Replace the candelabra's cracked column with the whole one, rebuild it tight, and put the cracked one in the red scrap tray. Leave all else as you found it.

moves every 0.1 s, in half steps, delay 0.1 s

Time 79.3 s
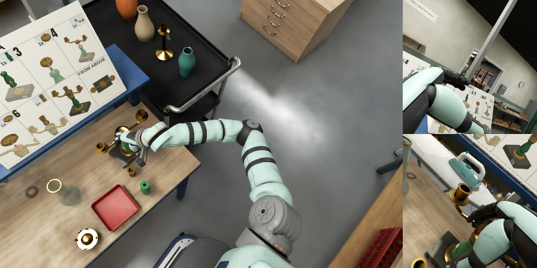C565 R461727334483598486420494559066t513500605i520578605m506579605e561698339 L414632235562506578574527439081t513510603i518411604m503411605e427687139

R503464533491536506500
R504470538491536506500
R503476543491534506500
R504478545492534505500
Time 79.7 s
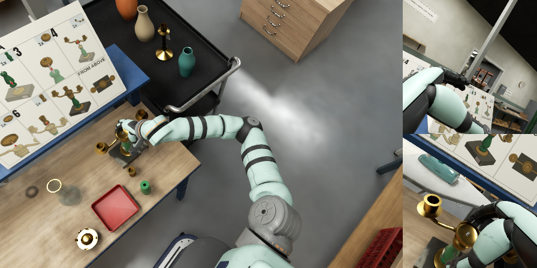C565 R461719342473595485441496581066t513500605i520578605m506579605e559694340 L414632235562506578574527439081t513510603i518411604m503411605e427687139

R502482544492534505500
R498496532492526505500
R496508517496516502500
R498506506
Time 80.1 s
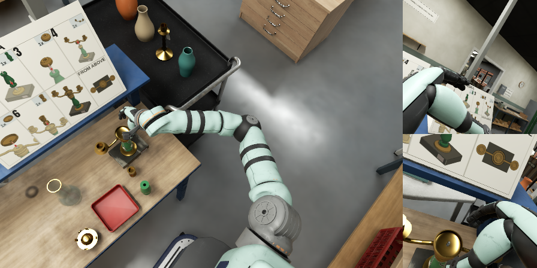C565 R460717350468593485459500591066t513500605i520578605m506579605e557694340 L414632235562506578574527439081t513510603i518411604m503411605e427687139

R500500500502502501500
R501498498
R503498499500500500500
R503500499
